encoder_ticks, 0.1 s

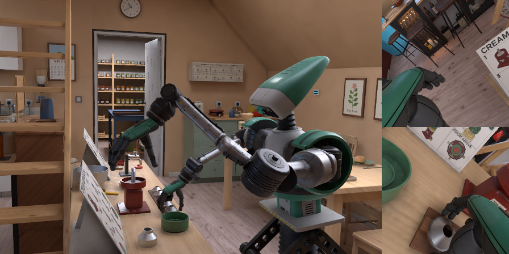R joints 107 111 -126 129 46 -40 37, 369 -399 25, 1 -2 -100, 100 -1 1, 68, tips 15 5 124, 24 88 126, 7 88 125, -10 40 66, -22 39 60. L joints 97 31 -56 85 57 -98 42, 604 135 362, 0 0 -100, -100 0 0, 96, tips 15 12 123, 21 -106 124, 4 -106 125, -13 -107 122, -28 -104 102. Torso joints 244. Base. Camera 731 1149 598, -27 -95 -12, -96 27 2
3266,3312,614,3520,2571,1597,2466,68,15,5,124,24,88,126,7,88,125,-10,40,66,-22,39,60,3150,2400,1408,3011,2701,936,2526,96,15,12,123,21,-106,124,4,-106,125,-13,-107,122,-28,-104,102,244,0,0,2048

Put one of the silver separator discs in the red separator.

3267,3312,615,3520,2572,1596,2465,67,15,7,124,24,88,126,7,87,125,-10,40,65,-21,39,60,3151,2400,1408,3011,2702,936,2526,96,15,12,123,21,-106,124,4,-106,125,-13,-107,122,-28,-104,102,244,0,0,2048
